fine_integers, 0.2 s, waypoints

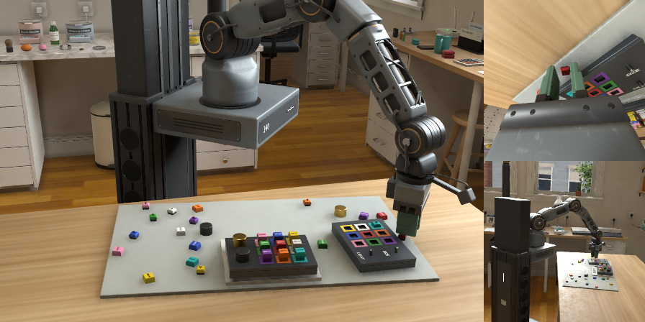R 556 -216 842, 0 0 -100, -3 -100 0, 22. Base. Camera 664 -1268 1392, -38 84 -38, 91 41 1
55637,-21555,84165,-31374,507,-43,2230,0,0,0

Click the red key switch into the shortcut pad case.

55627,-21555,83925,-31373,519,-42,2230,1,0,-5
